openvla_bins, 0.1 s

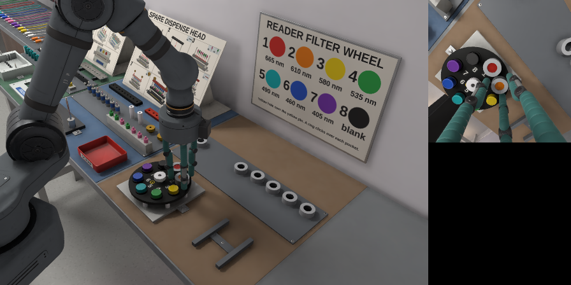R -83 88 989, -3 81 59, 73 -39 56, 45. Base. Camera 705, 3 -81 -59

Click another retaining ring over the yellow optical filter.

128 123 125 128 128 128 102 128 128 128
